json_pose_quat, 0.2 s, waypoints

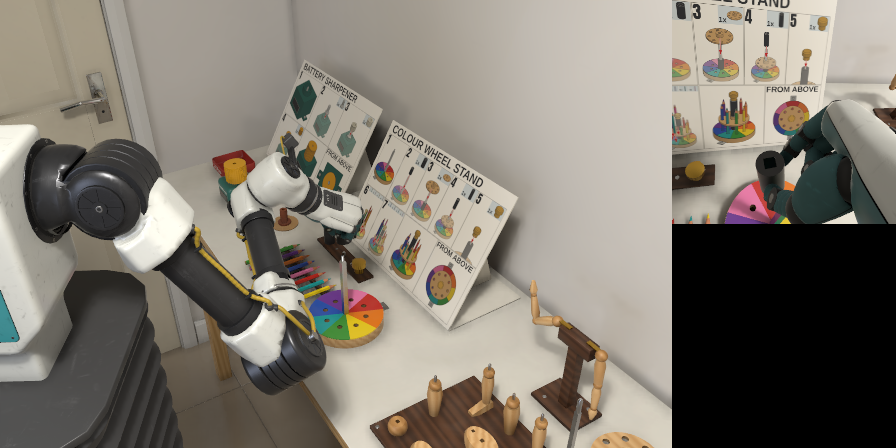R 393 -444 1014, 41 0 -91, 2 -100 0, 9, tips 15 30 124, 15 65 125, 7 44 66, -10 42 59, -22 41 53. Base. Camera -695 -482 1746, 83 4 -55, 1 -100 -5
{"arm": {"position": [0.393, -0.444, 1.014], "rotation": [0.000, -0.978, -0.011, -0.210], "gripper": 0.009, "thumb": [0.015, 0.030, 0.124], "index": [0.015, 0.065, 0.125], "middle": [0.007, 0.044, 0.066], "ring": [-0.010, 0.042, 0.059], "little": [-0.022, 0.041, 0.053]}, "base": [0.000, 0.000, 0.000]}

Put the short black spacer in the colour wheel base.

{"arm": {"position": [0.367, -0.443, 1.012], "rotation": [0.001, -0.977, -0.004, -0.213], "gripper": 0.000, "thumb": [0.016, 0.036, 0.122], "index": [0.017, 0.058, 0.124], "middle": [0.006, 0.044, 0.068], "ring": [-0.010, 0.041, 0.060], "little": [-0.021, 0.041, 0.054]}}
